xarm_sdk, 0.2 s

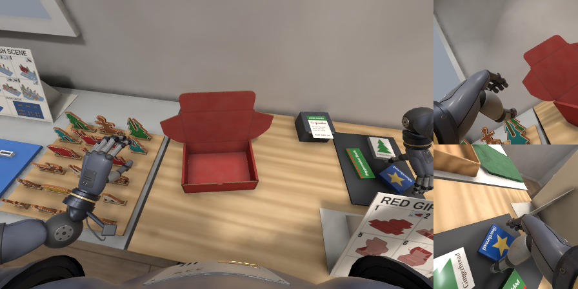R 404 -659 849, 0 0 -100, -88 -48 0, 96, tips 15 -12 123, 21 105 125, 4 106 125, -13 107 122, -28 104 102. L 401 254 999, 82 -28 -50, -48 16 -86, 55, tips 15 -12 124, 21 -82 125, 4 -82 125, -13 -82 122, -28 -84 109. Base. Head 0 56. Camera 122 0 1448, 57 0 -82, 0 -100 0
right.set_servo_cartesian([403.8, -659.3, 849.1, 179.9, -0.1, -61.2])
right.set_gripper_position(850)
right.move_thumb(15.4, -12.3, 122.7)
right.move_index(20.9, 104.7, 124.6)
right.move_middle(3.7, 106.3, 125.4)
right.move_ring(-12.9, 106.6, 121.9)
right.move_little(-28.3, 104.2, 102.3)
left.set_servo_cartesian([401.1, 253.6, 998.8, -120.2, -0.2, -109.0])
left.set_gripper_position(487)
left.move_thumb(15.4, -11.6, 124.3)
left.move_index(21.4, -81.5, 125.0)
left.move_middle(4.3, -81.7, 125.0)
left.move_ring(-12.8, -81.8, 121.9)
left.move_little(-27.8, -84.2, 108.8)
base.move(0.0, 0.0, 0.0)
head.move(0.0, 55.5)

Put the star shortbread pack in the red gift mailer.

right.set_servo_cartesian([403.9, -659.3, 843.0, 179.9, -0.1, -61.2])
right.move_thumb(15.3, -10.5, 124.2)
right.move_index(20.9, 104.3, 125.0)
right.move_middle(3.8, 105.4, 125.4)
right.move_ring(-12.8, 106.4, 122.0)
right.move_little(-28.3, 104.2, 102.5)
left.set_gripper_position(488)
left.move_index(21.3, -81.7, 125.0)
left.move_ring(-12.8, -81.6, 121.9)
left.move_little(-27.8, -84.4, 108.8)
